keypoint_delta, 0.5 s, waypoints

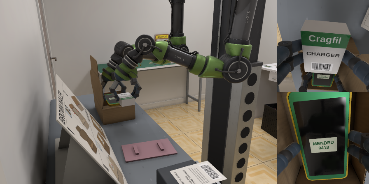R -138 362 1004, 0 100 0, 94 0 34, 69, tips 0 -42 145, 12 44 146, -12 44 146. L -66 308 856, -9 97 24, -94 0 -35, 49, tips 0 33 145, 12 -33 146, -12 -32 146. Base. Camera 1376, -1 32 95, 100 4 0

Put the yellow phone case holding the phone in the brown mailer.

R498558500513500504485501494t500525495i500477497m500478497 L500500500514499505486500495t500476493i500520495m500520495 B500500500
